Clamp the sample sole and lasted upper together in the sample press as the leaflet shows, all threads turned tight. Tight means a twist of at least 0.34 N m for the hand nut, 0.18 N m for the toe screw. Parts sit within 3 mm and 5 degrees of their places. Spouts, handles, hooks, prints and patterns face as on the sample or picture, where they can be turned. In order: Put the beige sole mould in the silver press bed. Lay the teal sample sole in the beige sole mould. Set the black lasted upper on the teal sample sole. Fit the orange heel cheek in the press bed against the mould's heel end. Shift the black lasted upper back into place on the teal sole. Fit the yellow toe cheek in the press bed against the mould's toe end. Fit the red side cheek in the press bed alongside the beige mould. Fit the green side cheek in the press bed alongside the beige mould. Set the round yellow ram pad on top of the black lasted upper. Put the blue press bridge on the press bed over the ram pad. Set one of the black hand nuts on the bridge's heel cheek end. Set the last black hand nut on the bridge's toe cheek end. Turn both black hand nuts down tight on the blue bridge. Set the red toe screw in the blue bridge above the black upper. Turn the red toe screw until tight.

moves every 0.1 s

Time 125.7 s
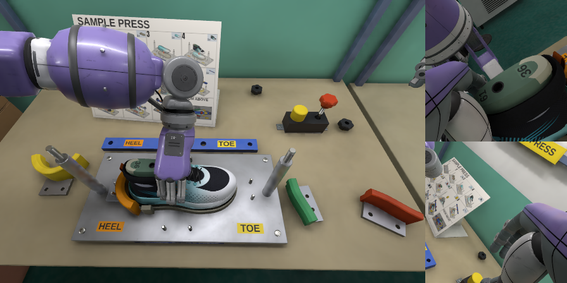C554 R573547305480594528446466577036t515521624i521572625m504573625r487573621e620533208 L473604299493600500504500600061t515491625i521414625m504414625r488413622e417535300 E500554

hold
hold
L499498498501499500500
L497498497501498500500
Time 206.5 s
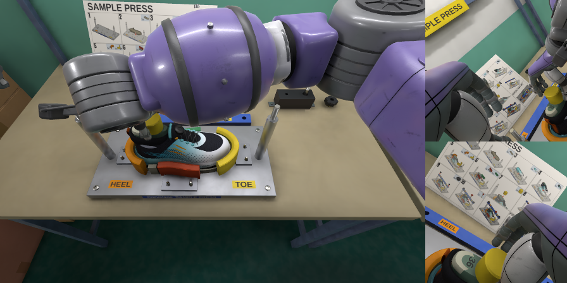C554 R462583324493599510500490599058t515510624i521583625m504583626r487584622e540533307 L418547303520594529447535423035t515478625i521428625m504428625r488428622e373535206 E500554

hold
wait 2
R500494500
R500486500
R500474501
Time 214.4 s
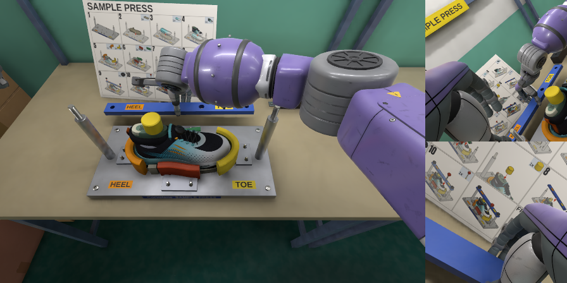C554 R470610364493600500500500600034t515515624i521563626m504564625r488564622e540548305 L418547303520594528447535423035t515478625i521428625m504428625r488428622e373535206 E500554

Rt501533492
hold
R500500501
R500505503
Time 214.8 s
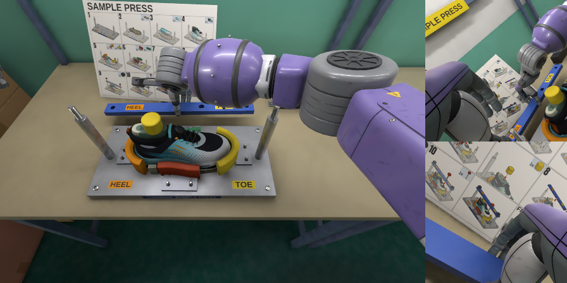C554 R470610364493600500500500600034t515515625i522563626m504564625r487564622e540548305 L418547303520594528447535423035t515478625i521428625m504428625r488428622e373535206 E500554

R500511507499500500500
R500516510
R501517510
R501516507500500501500
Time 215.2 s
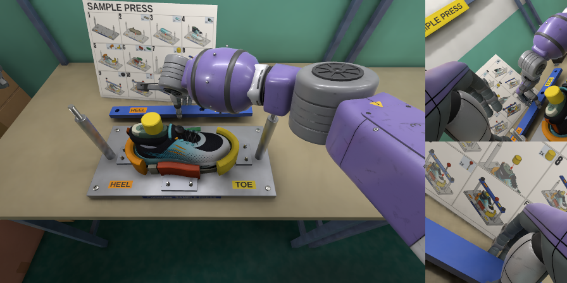C554 R470617368493600499500501600034t515515625i522563626m504564625r487564622e536552303 L418547303520594528447535423035t515478625i521428625m504428625r488428622e373535206 E500554

R500511504
R500508501
R500503500
hold
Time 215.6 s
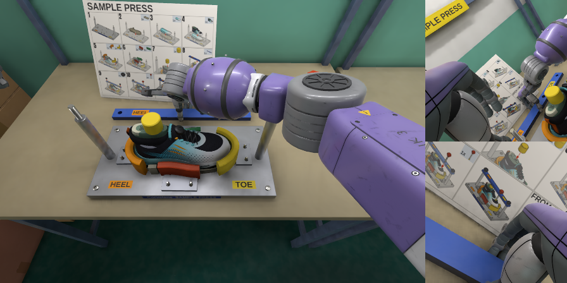C554 R470622369492600499500501600034t515515625i522563626m504564625r487564622e535554302 L418547303520594528447535423035t515478625i521428625m504428625r488428622e373535206 E500554

hold
R500500499t501524495i499486495m500494497r501495498
Rt500508499i500495499m500498499r500498500
Rt500499500i500501500m500501500r500501500
Rt500499500i500501500m500501500r500502500
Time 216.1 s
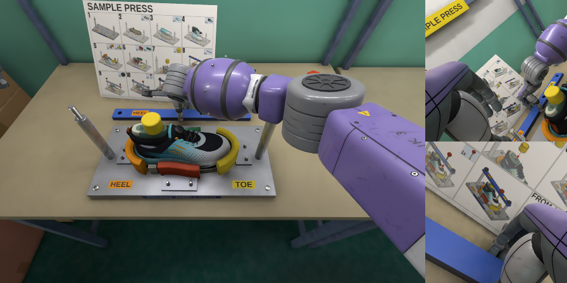C554 R470622369492600500500500600037t515512625i522564626m504565625r487565622e534554302 L418547303520594529447535423035t515478625i521428625m504428625r488428622e373535206 E500554

Rt500499500i500502500m500502500r500502500
Rt500499500i500502500m500503500r500503500
Rt500496499i500507499m500507500r500507500
Rt500494499i500515499m500513500r500515499
Rt500495500i500515500m500514501r500515499
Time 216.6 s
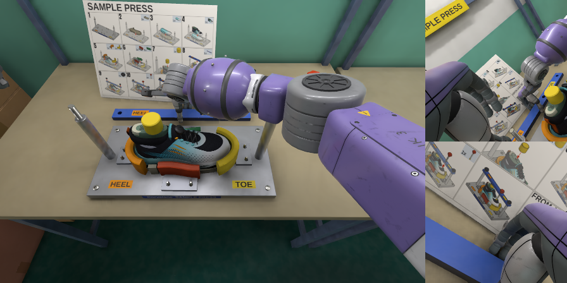C554 R470622369492600499500501600049t515509624i522573625m504573625r487573622e534554302 L418547303520594528447535423035t515478625i521428625m504428625r488428622e373535206 E500554

Rt500500501m500509500
Rt500503501m500504500
Rt500505500
hold
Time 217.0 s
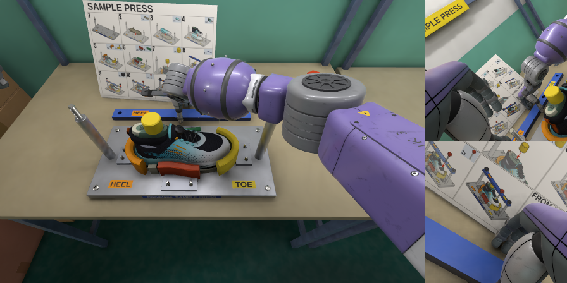C554 R470622369492600499500501600057t515510625i522582626m504582625r487583621e534554302 L418547303520594528447535423035t515478625i521428625m504428625r488428622e373535206 E500554

hold
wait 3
R500500498500500499500
R500501496
R499501495
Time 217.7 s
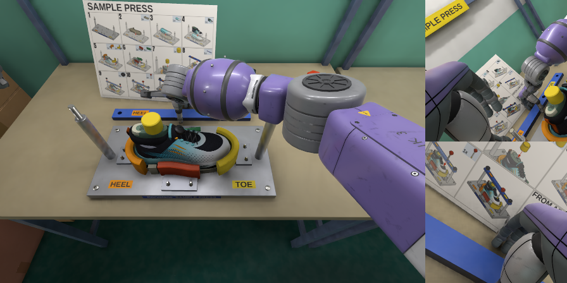C554 R470622368493600499500501600056t515511624i522582626m504582625r487583621e535554302 L418547303520594529447535423035t515478625i521428625m504428625r488428622e373535206 E500554

R500501496500500499500
hold
R500500499
hold
hold
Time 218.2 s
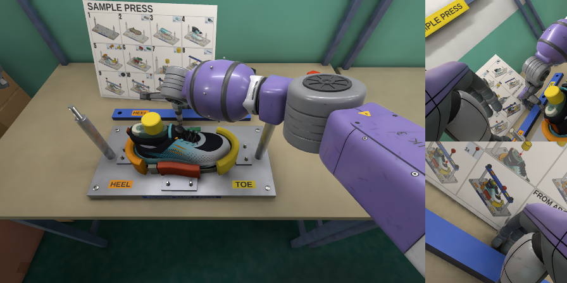C554 R470622367494600499500501600056t515511624i522582626m504582625r487583621e535555302 L418547303520594529447535423035t515478625i521428625m504428625r488428622e373535206 E500554

R500500500501500501500
R500499500
hold
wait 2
Rt500503500i499498500m500497500r500497500
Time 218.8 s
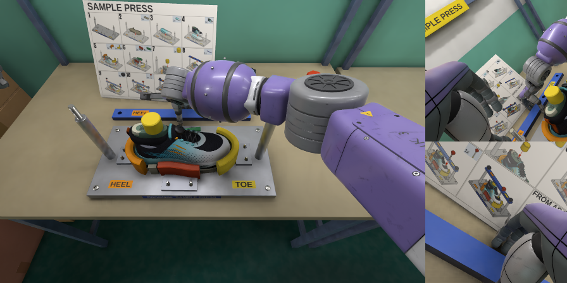C554 R470622367493600500500500600056t515511624i522582626m504582625r487583621e536555302 L418547303520594529447535423035t515478625i521428625m504428625r488428622e373535206 E500554

R500501501t500508500i499492500m500492500r500491500
R500501501500501500500t500512500i500489500m500488500r500488500
Rt500511500i500488500m500488500r500488500
Rt500510500i500493499m500493500r500489500
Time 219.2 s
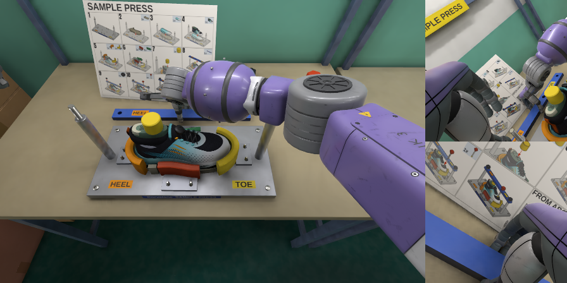C554 R470622367493600500501500600036t515520625i521571626m504571626r487571622e535555302 L418547303520594529447535423035t515478625i521428625m504428625r488428622e373535206 E500554

Rt500499500i500498500m500499500r501500500
Rt501516496i500490497m500495498r501498499
R500500499t503532489i499482494m501491496r501495499
Rt504543482i499475491m501487495r500494499
R500499500
R500494500t504542482i499474491m500486495r500493498
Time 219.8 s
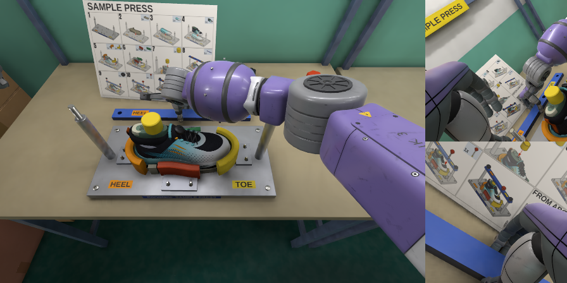C554 R470622367493600500500500600033t515522624i521570625m504570625r487571622e535555302 L418547303520594529447535423035t515478625i521428625m504428625r488428622e373535206 E500554

R500488500
R500477501500500500500
R500469501
R500467500
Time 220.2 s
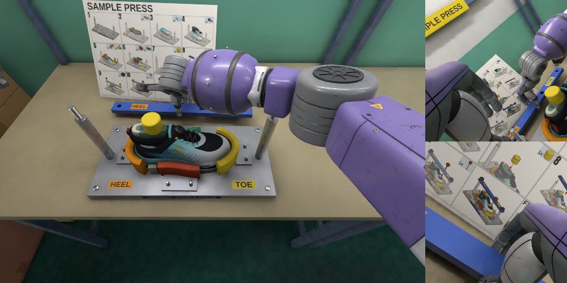C554 R470614367493600500501500600033t517522624i520570625m503570625r487569621e537552303 L418547303520594528447535423035t515478625i521428625m504428625r488428622e373535206 E500554

R499473500t502541483r501495499
R500484500
Rt501540484
Rt501538485i500475492m501487496
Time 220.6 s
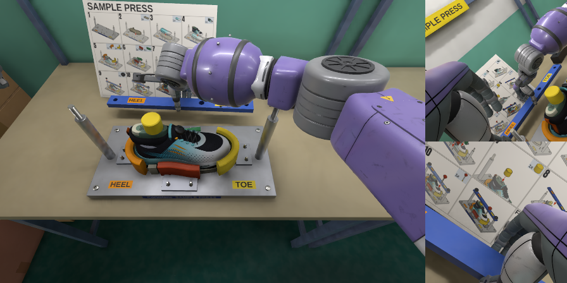C554 R470610367493600500501500600033t517522624i520570625m503570625r487569621e538549304 L418547303520594528447535423035t515478625i521428625m504428625r488428622e373535206 E500554

Rt501537486i500476493
R500496499t500536487m501488496
R500490499t500535487i500477493
R500482497t499534488i500478493m501489496r500496499
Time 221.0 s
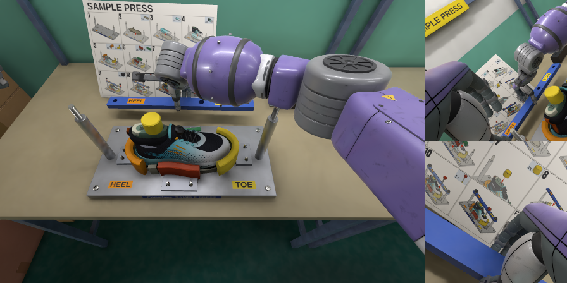C554 R470608367493600500501500600033t516522624i520570626m504570626r487569621e539549304 L418547303520594528447535423035t515478625i521428625m504428625r488428622e373535206 E500554

R501470490t499533489i500479494e509483505
R503461481t499532489i500480494e517478505
R505455472500499500500m501490496e523478504
R506456466e522479503
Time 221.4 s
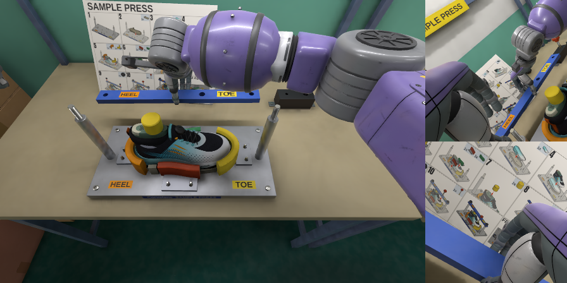C554 R471593358493600500500500600034t515521624i521570626m504570626r487570622e545542306 L418547303520594528447535423035t515478625i521428625m504428625r488428622e373535206 E500554

R506457462499499500500t501534488i500479493m501489496e520478502
R506459460499499500500t501535487e517478501
R506458459e515478500
R506458460499499500500t501536487i499479493m500488496r501494499e512479500
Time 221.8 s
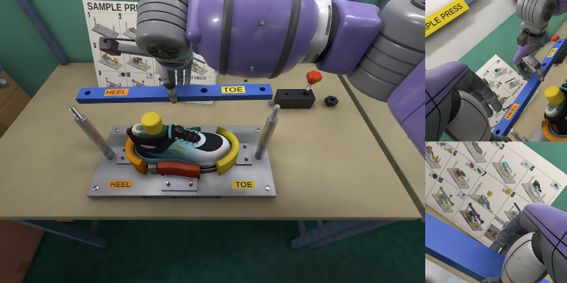C554 R474578343492600500499500600034t515521624i521569626m505570626r487570622e552534306 L418547303520594528447535423035t515478625i521428625m504428625r488428622e373535206 E500554

R506457461e509478499
R506459463499499500500t502537486i499479493e507479499
R505464464500499500500e504479498
R505477468e503487499
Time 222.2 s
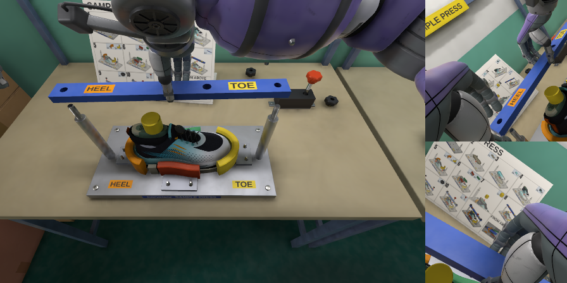C554 R476564328492600500497500600033t515521624i521569626m504570626r488570622e556526306 L418547303520594529447535423035t515478625i521428625m504428625r488428622e373536206 E500554

R503491479e501493499
R502507491e500503500
R500507499e499503500
hold
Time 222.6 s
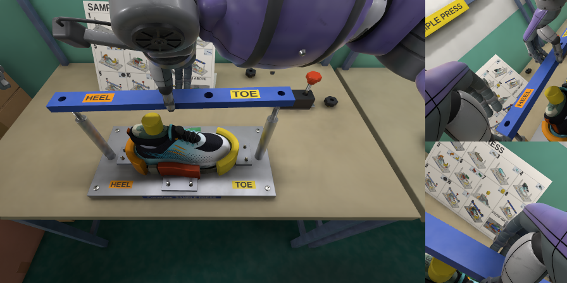C554 R476566324492600500498500600033t515521624i521569626m504570626r488570622e556526306 L418547303520594528447535423035t515478625i521428625m504428625r488428622e373535206 E500554

R500497500500499500500
hold
hold
R500499500500501500500
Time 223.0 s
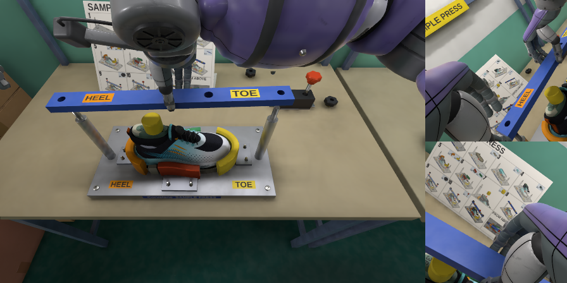C554 R477566324493600500497500600033t515521624i521569626m504570626r488570622e556526306 L418547303520594528447535423035t515478625i521428625m504428625r488428622e373535206 E500554

R499500499500502501500t503536487r500493498
R499501499500503501500
R500501499
R501500499501501500500
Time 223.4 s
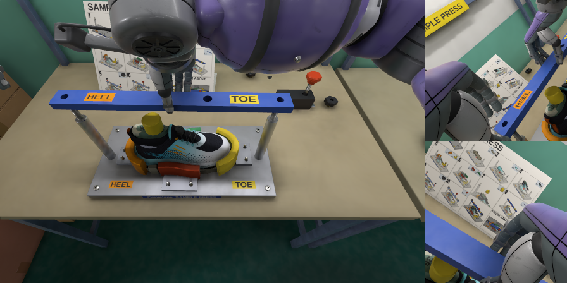C554 R476567324492600500500500600033t516521624i521569626m504570626r487569622e556527306 L418547303520594528447535423035t515478625i521428625m504428625r488428622e373535206 E500554

hold
hold
hold
hold
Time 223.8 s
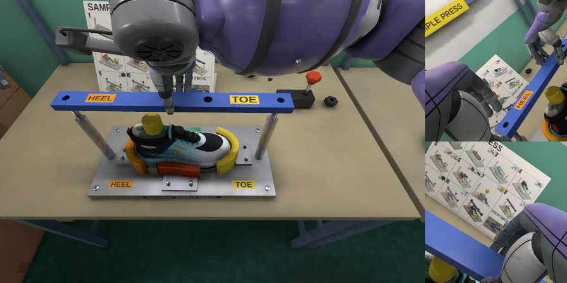C554 R476567324492600501500499600033t516521624i521569626m504570626r487569622e556527306 L418547303520594528447535423035t515478625i521428625m504428625r488428622e373535206 E500554

R500497501500499500500
R501497501500498501500
hold
hold
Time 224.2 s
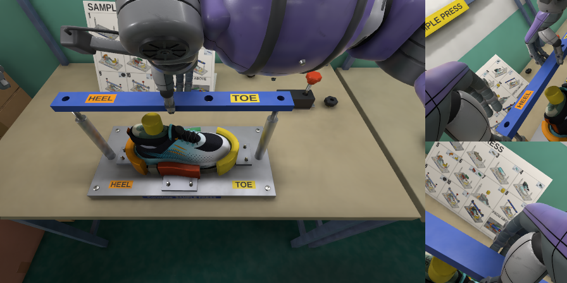C554 R477567324491600501498499600033t516521624i521569626m504570626r487569622e557527306 L418547303520594528447535423035t515478625i521428625m504428625r488428622e373535206 E500554

hold
hold
hold
R500502499500499500500
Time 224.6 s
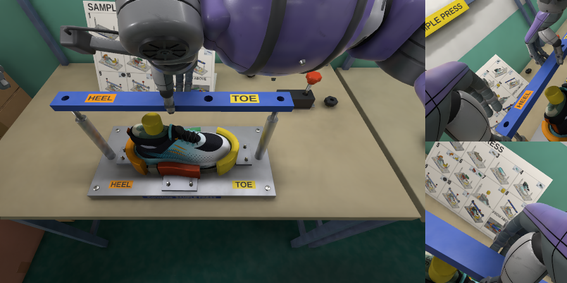C554 R477567324491600501498499600033t516521624i521569626m504570626r487569622e557527306 L418547303520594528447535423035t515478625i521428625m504428625r488428622e373535206 E500554

R499507499
R500510499
R500511499
R500511499
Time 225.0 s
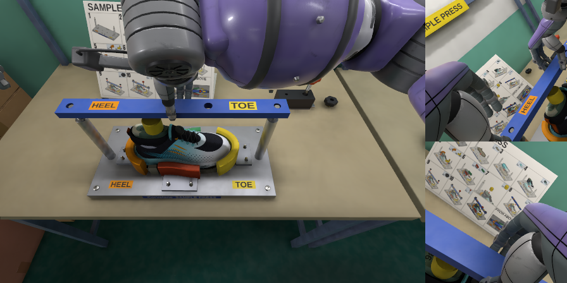C554 R476573324491600501497499600033t516521624i521569626m504570626r487569622e557530306 L418547303520594528447535423035t515478625i521428625m504428625r488428622e373535206 E500554

R500511499
R500510500
R500508500
R500504500
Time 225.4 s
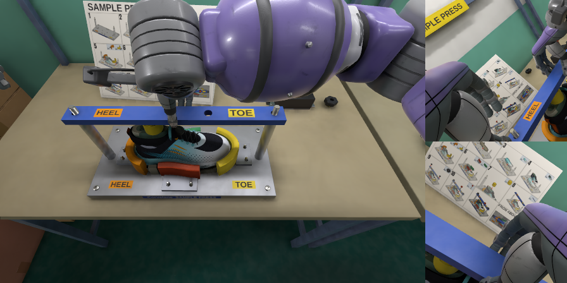C554 R476577324491600501497499600033t516521624i521569626m504570626r487569622e557533306 L418547303520594528447535423035t515478625i521428625m504428625r488428622e373535206 E500554

Rt500536487
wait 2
R501501499t500519495i500489497m500494498r500497499
Rt501500500i500499500m500499500r500499500e500496501
Rt500499500i500501500m500501500r500501500
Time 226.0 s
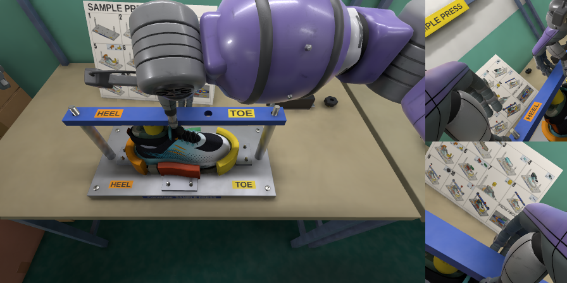C554 R476577324491600501497499600035t516520624i521570626m504570626r487570622e557533306 L418547303520594528447535423035t515478625i521428625m504428625r488428622e373535206 E500554

R500500500t500499500i500502500m500502500r500502500
Rt499499500i500502500m500503500r500503500
Rt500498500i500502500m500503500r500503500
Rt499494500i500507500m500507500r500508500
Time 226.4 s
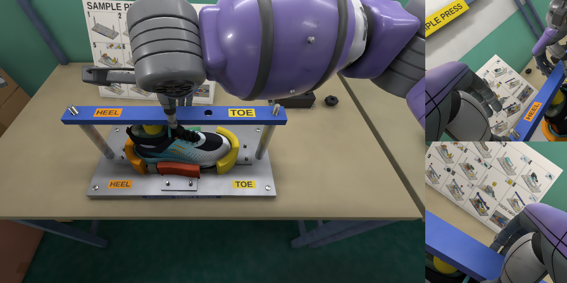C554 R476577324491600501497499600040t516517625i521572626m504573626r487573622e557532306 L418546303520594529447535423035t515478625i521428625m504428625r488428622e373535206 E500554

Rt499492500i500510500m500509500r500510500
Rt499495500
hold
Rt500501500
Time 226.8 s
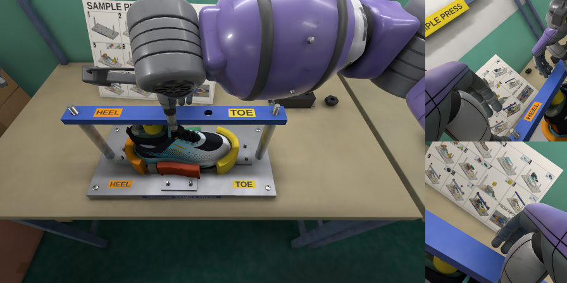C554 R476577324491600501497499600055t515512625i521582626m504582626r487582622e557532306 L418546303520594529447535423035t515478625i521428625m504428625r488428622e373535206 E500554

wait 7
R500497500
R500492500
R500482500
R500473500
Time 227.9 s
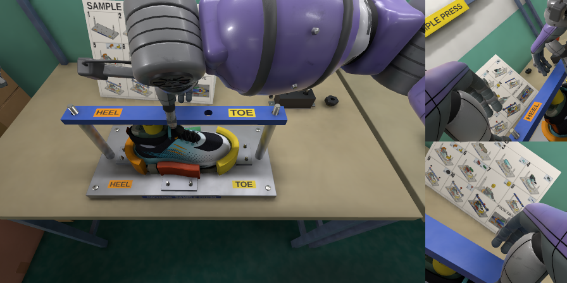C554 R476573324491600501497499600055t515512625i521582626m504582626r487582622e557530306 L418546303520594528447535423035t515478625i521428625m504428625r488428622e373535206 E500554

R500470500
R500476499
R500484500
hold
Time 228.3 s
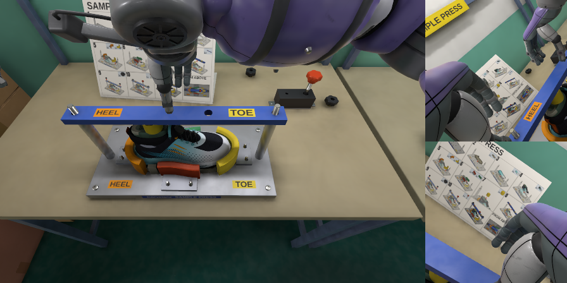C554 R476563324491600501497499600055t515512625i521582626m504582626r487582622e557525306 L418546303520594529447535423035t515478625i521428625m504428625r488428622e373535206 E500554

hold
R500500500
hold
B502498498
B506494490
